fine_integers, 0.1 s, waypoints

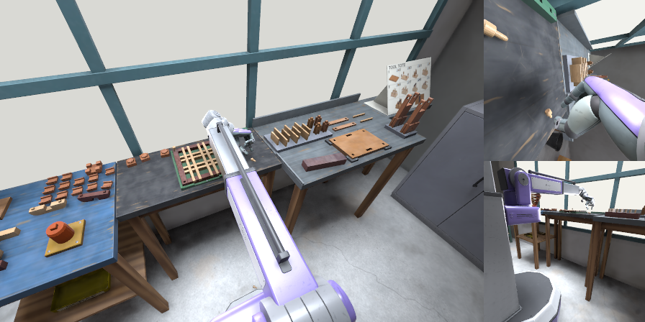R 684 -188 874, -57 -23 -79, 39 -92 0, 7, tips 15 29 122, 15 66 123, 6 36 87, -8 32 79, -18 32 71. Base. Camera 32 137 1487, 67 -30 -68, -41 -91 0
68440,-18795,87449,28030,5643,-9654,675,1506,2927,12188,1549,6581,12272,597,3625,8703,-825,3163,7870,-1804,3219,7074,0,0,0

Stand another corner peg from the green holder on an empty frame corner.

68659,-18648,85621,27817,5620,-10133,674,1499,2940,12187,1544,6570,12282,571,3623,8656,-824,3149,7823,-1739,3282,7122,7,-46,1
